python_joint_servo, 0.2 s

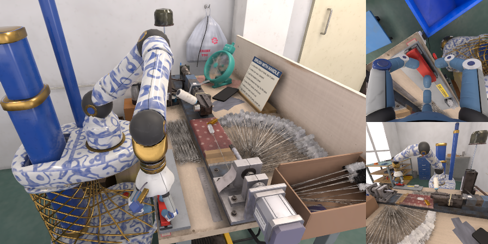R joints 19 46 -71 101 48 69 136, 244 -424 792, 2 -1 -100, -50 86 -2, 35, tips 0 -25 130, 22 13 133, -22 14 129. Torso joints 348. Camera 239 -818 1294, 15 84 -52, 98 -19 -1
arm.servo_j([0.328, 0.794, -1.239, 1.757, 0.830, 1.197, 2.375])
arm.gripper.move(0.035)
arm.move_thumb(0.000, -0.025, 0.130)
arm.move_index(0.022, 0.013, 0.133)
arm.move_middle(-0.022, 0.014, 0.129)
torso.move(0.348)

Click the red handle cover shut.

arm.servo_j([0.335, 0.811, -1.224, 1.766, 0.838, 1.182, 2.370])
arm.gripper.move(0.025)
arm.move_thumb(0.000, -0.021, 0.130)
arm.move_index(0.014, 0.008, 0.128)
arm.move_middle(-0.016, 0.009, 0.129)
torso.move(0.347)
